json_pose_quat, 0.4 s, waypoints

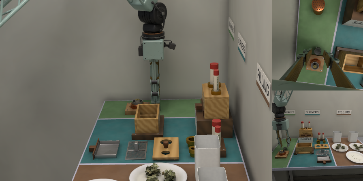R 767 -544 70, 0 0 -100, -100 0 0, 56. Camera -986 -636 706, 94 9 -33, 8 -100 -5
{"arm": {"position": [0.767, -0.544, 0.070], "rotation": [0.001, -0.707, 0.707, 0.001], "gripper": 0.056}}

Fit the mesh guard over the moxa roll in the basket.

{"arm": {"position": [0.766, -0.544, 0.052]}}
